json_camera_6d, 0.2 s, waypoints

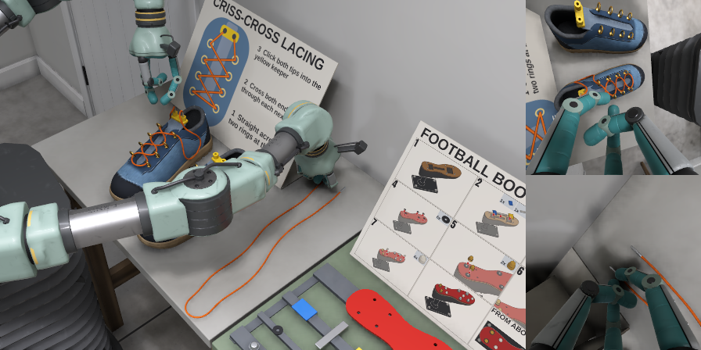R 134 0 1405, 22 40 89, -47 84 -26, 16, tips 0 24 114, 10 6 146, -10 6 146. L -220 -159 1327, 1 93 37, -41 34 -85, 21, tips 0 -28 101, 12 -7 146, -12 -7 147. Base. Camera 1000, 0 -72 -70
{"right": {"position": [0.134, 0.000, 1.405], "rotation": [0.856, 0.363, -0.369, -0.470, 0.842, -0.263], "gripper": 0.016, "thumb": [0.000, 0.024, 0.114], "index": [0.010, 0.006, 0.146], "middle": [-0.010, 0.006, 0.146]}, "left": {"position": [-0.220, -0.159, 1.327], "rotation": [0.910, 0.140, -0.390, -0.414, 0.338, -0.845], "gripper": 0.021, "thumb": [0.000, -0.028, 0.101], "index": [0.012, -0.007, 0.146], "middle": [-0.012, -0.007, 0.147]}, "base": [0.000, 0.000, 0.000]}

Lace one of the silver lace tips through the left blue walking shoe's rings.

{"right": {"position": [0.134, 0.005, 1.411], "rotation": [0.860, 0.357, -0.365, -0.463, 0.846, -0.264], "gripper": 0.015, "thumb": [0.000, 0.024, 0.114], "index": [0.010, 0.006, 0.146], "middle": [-0.010, 0.006, 0.146]}, "left": {"position": [-0.219, -0.159, 1.327], "rotation": [0.909, 0.135, -0.395, -0.417, 0.341, -0.842], "gripper": 0.021, "thumb": [0.000, -0.029, 0.103], "index": [0.012, -0.007, 0.146], "middle": [-0.013, -0.007, 0.147]}, "base": [0.000, 0.000, 0.000]}
